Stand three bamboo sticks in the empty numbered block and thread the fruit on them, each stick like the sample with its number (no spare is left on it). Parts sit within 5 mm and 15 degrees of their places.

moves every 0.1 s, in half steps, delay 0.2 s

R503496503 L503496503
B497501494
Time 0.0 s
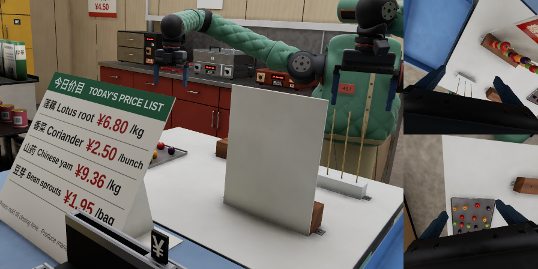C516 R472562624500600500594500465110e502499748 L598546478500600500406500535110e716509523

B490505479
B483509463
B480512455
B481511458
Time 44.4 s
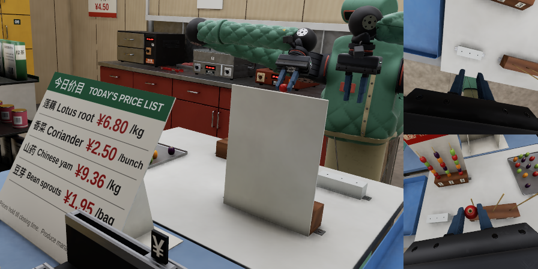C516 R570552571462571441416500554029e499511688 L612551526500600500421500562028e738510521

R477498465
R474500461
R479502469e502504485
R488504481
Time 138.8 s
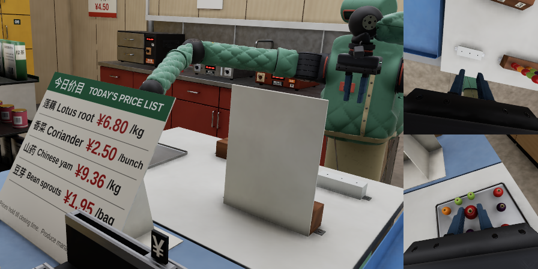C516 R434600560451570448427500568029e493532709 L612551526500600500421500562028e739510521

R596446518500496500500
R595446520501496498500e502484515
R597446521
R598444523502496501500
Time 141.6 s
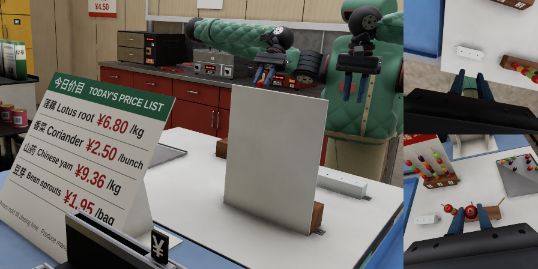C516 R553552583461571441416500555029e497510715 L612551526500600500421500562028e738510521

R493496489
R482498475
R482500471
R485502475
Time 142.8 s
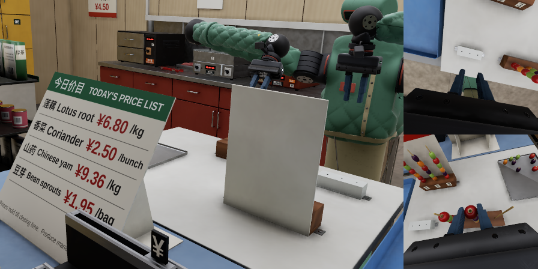C516 R548562577461571441416500555029e496513711 L612551526500600500421500562028e738510521

R503576499e494528478
R503556499
R504534500
R504514500500500500516
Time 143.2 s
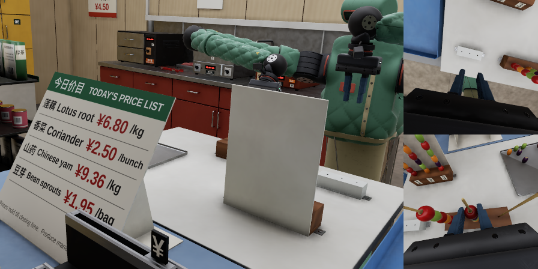C516 R548579576461571441416500555029e495520708 L612551526500600500421500562028e738510521

R504506500
R502500501
hold
hold
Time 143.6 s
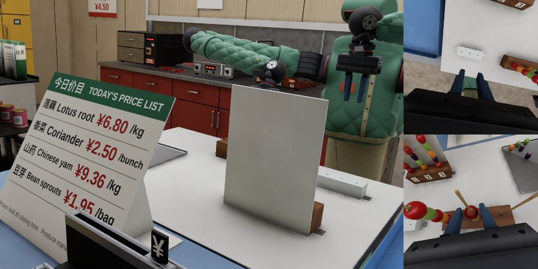C516 R548582576462571441416500555045e494521707 L612551526500600500421500562028e738510521

hold
R515486518
R523478539
R509482563499502502500
R485494580499506502500
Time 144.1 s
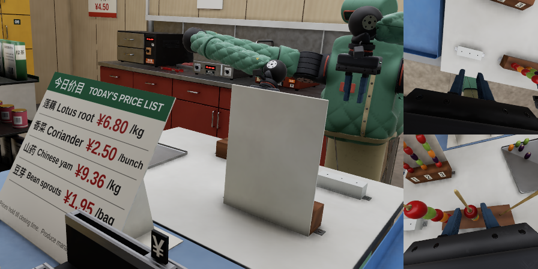C516 R549580578461571441416500555045e494521710 L612551526500600500421500562028e738510521

R456510581500508500500e500536598
R432522576500508500492e507546609
R415528564500510500500e512550605
R409530551500512500500e515548588
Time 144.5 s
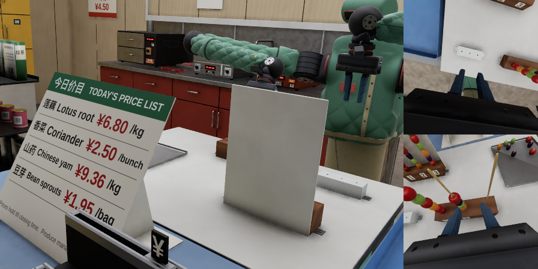C516 R543581595459570442419500558045e495529733 L612551527500600500421500562028e738510521

R403526533500514500500e513540568
R397522516500514500500e510524541
R395520496500514500500
R397518478500514500500
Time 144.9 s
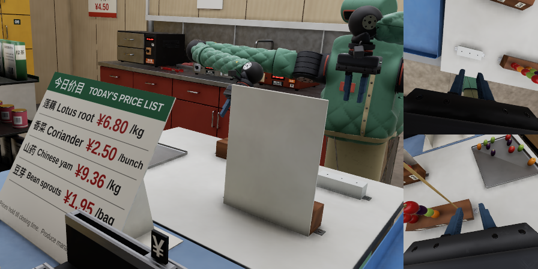C516 R521588604454571446424500565037e498538751 L612551526500600500421500562028e739511521

R400516461500514500500
R405512448501512503500
R412510436501512503500e481476423
R417508432500512500500e482472417
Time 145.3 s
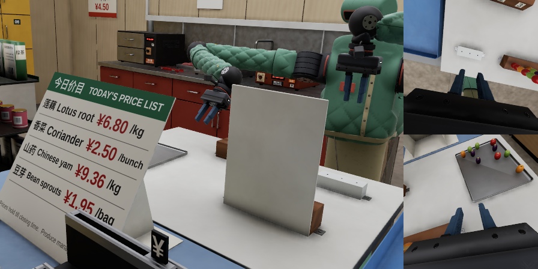C516 R498592598449571452431500573037e497537745 L612551526500600500421500562028e738510521

R421506425499510502500e483476411
R425508423499508502500e487476401
R429508420499508502500
R430506419499508502500
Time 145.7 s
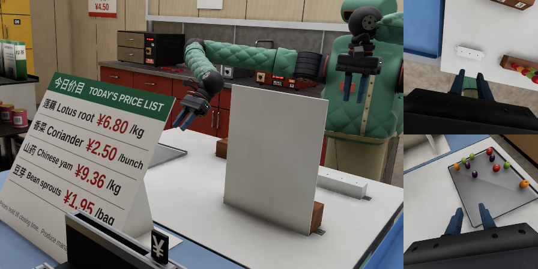C516 R481595585445571456437500577037e495533733 L612551526500600500421500562028e738510521

R431508417500508500500
R434508416498508499500e499492388
R433512413499508502500e504492384
R436512415499506502500e507504383
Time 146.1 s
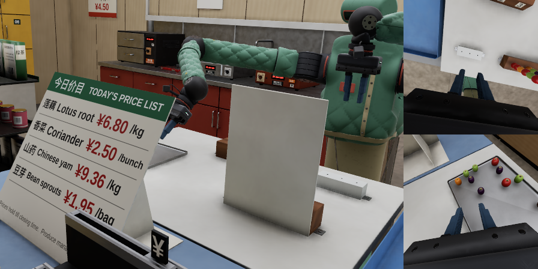C516 R462599565443571460442500582037e493529708 L612551526500600500421500562028e739510521

R440512420499506502500e511508388
R445514425
R459514440499504502500
R473510459
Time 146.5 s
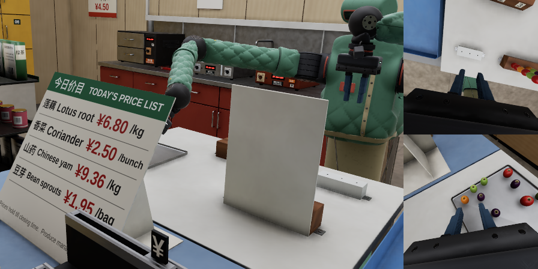C516 R447603547440571462446500584037e495530688 L612551526500600500421500562028e739510521

R488506477
R496502488
hold
R503498499
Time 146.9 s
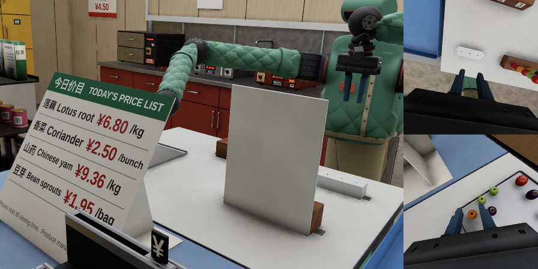C516 R441606539440571463448500585037e496532681 L612551526500600500421500562028e739510521

hold
hold
hold
R503514502
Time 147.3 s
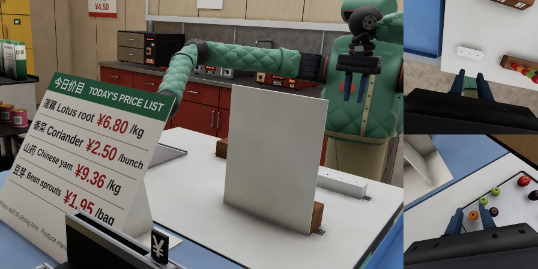C516 R441607539439570463448500585037e496532680 L612551526500600500421500562028e739510521

R503532502
R503538502
R502530501e506520471
R503522502e506516471
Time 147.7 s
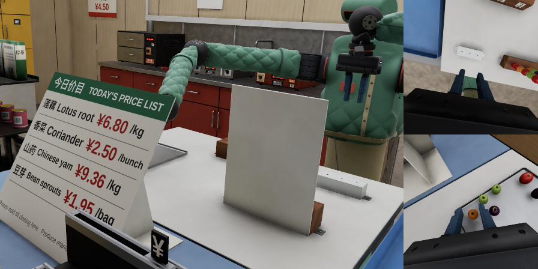C516 R441611539440570463448500585037e496534680 L612551526500600500421500562028e739510521

R503508502e505512475
R503500502
hold
R503496502500500500485
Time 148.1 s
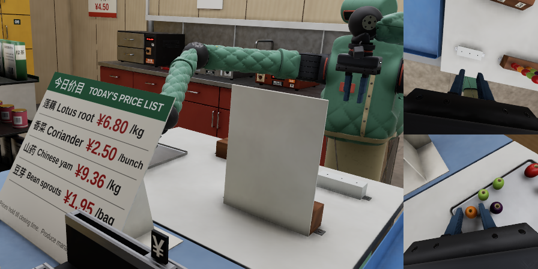C516 R441616539439570463448500585037e496535678 L612551526500600500421500562028e739510521

hold
hold
hold
hold
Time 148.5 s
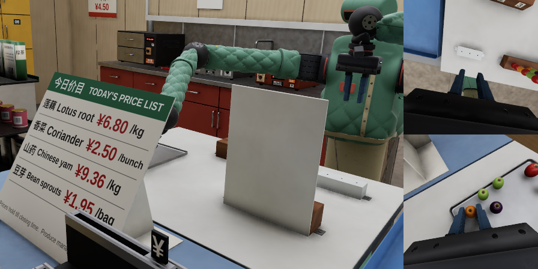C516 R441617539440570463448500585025e496536678 L612551526500600500421500562028e739510521

R503496499500500500496
hold
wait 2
R503472502
R507446504
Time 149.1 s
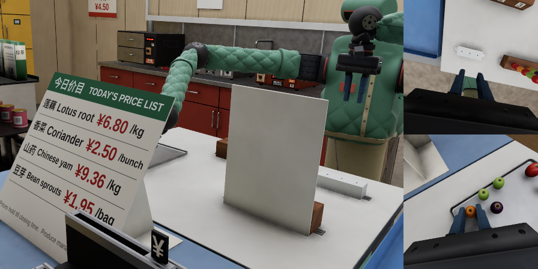C516 R441617539440571463448500585024e496536678 L612551526500600500421500562028e739510521

R529426510
R553418517500498500500e500470516
R573420525500494500500e498468522
R585430530500492500500
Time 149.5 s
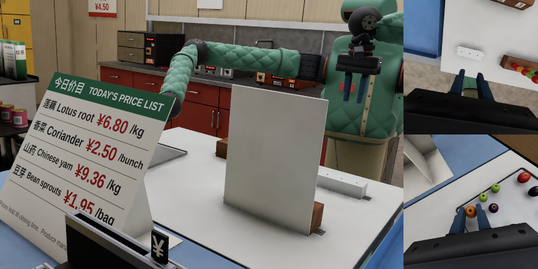C516 R447603541440570462447500585024e496530684 L612551526500600500421500562028e739510521

R592438534501492498500
R591440535501492498500
R592440537500492500500
R591440538500492500500e501480526
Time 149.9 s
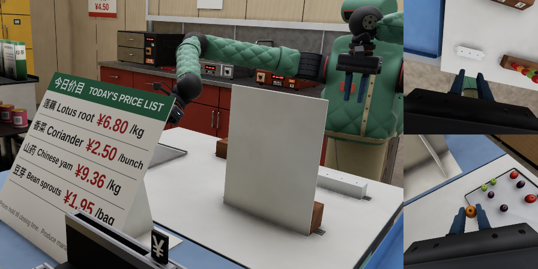C516 R465589548442570459442500581024e495524695 L612551526500600500421500562028e739510521

R589440539503492499500e502478524
R590440540503492499500e502482524
R589442542500492500500e502486524
R589442542500492500500e502486524
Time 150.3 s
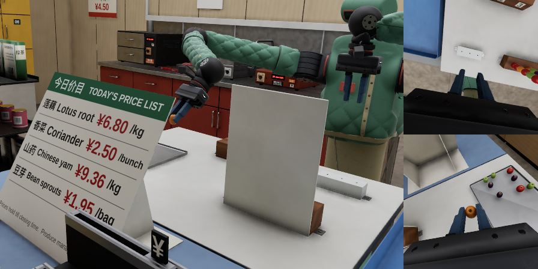C516 R485576556445570455437500578024e495520705 L612551526500600500421500562028e739510521

R589442542501492498500e502486520
R588444541501490498500e503484518
R592442541500490500500
R593444544500490500500
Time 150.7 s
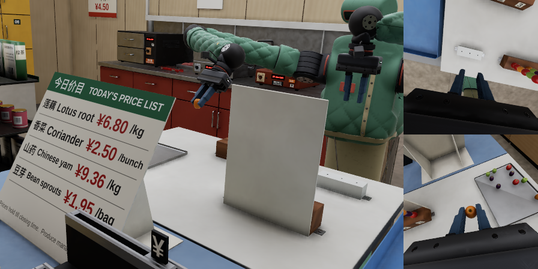C516 R504564566448570452432500573024e495516713 L612551526500600500421500562028e738510521

R593448544501490498500
R595448543501488498500
R599456541502486501500e505478503
R601462537502486501500e505476496
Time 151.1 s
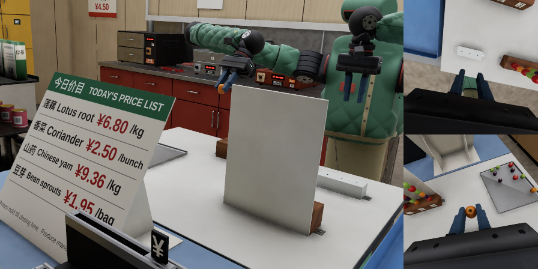C516 R524553575452570447426500567024e496514718 L612551526500600500421500562028e738510521

R601476530501484498500e504482489
R596494522501484498500e502486480
R574508512500488500500e500492472
R554514504500490500500e500496472
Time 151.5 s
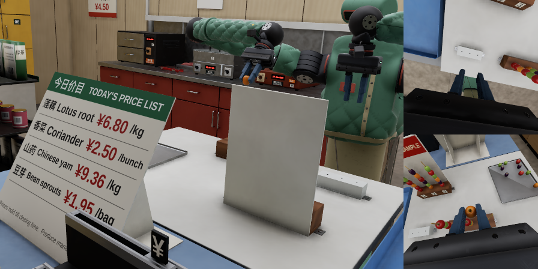C516 R545548582459571442419500558024e497509718 L612551526500600500421500562028e738510521

R531510502
R519502504
R512498503
hold
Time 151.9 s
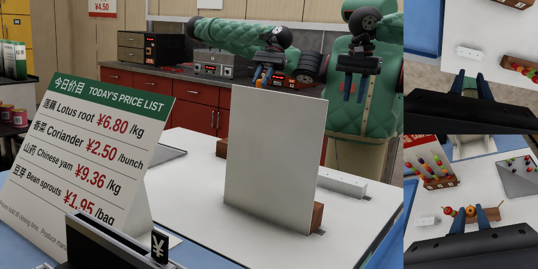C516 R552551583461571441416500555024e497508716 L612551526500600500421500562028e738510521

hold
hold
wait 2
R494498487
R485498475
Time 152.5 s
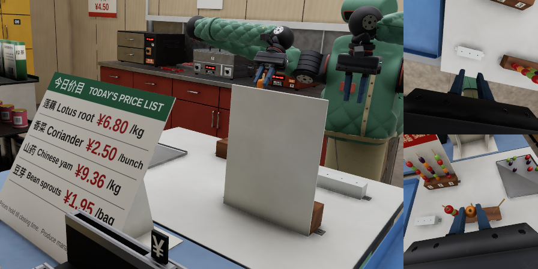C516 R553551583461571441416500555024e497508715 L612551526500600500421500562028e738510521

R482500471
R486502477
R494504487
R498506496
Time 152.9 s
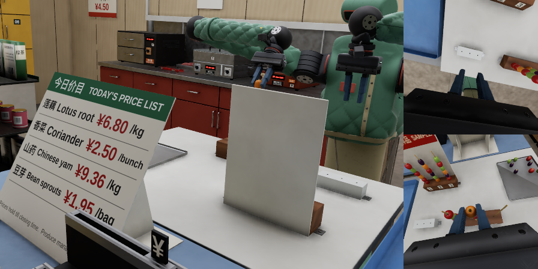C516 R550552578461571441416500555024e497508713 L612551526500600500421500562028e738510521

R502512501
R503518502
R503528499
R503538499e498512485
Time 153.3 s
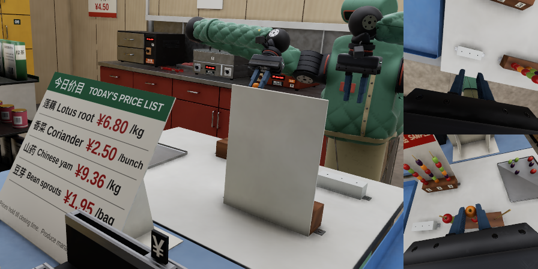C516 R548554576461571441416500555024e497510712 L612551526500600500421500562028e738510521

R503554499e496516484
R503564499e493524480
R503558499
R503542499
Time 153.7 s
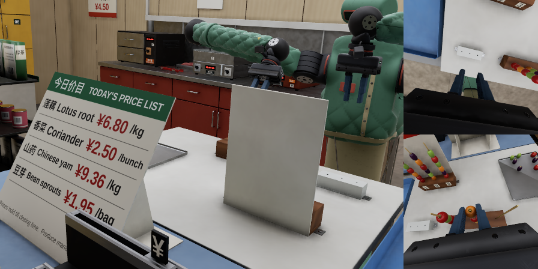C516 R548565576461571441416500555024e496514710 L612551526500600500421500562028e738510521

R504526500
R503512502500500500517
hold
hold
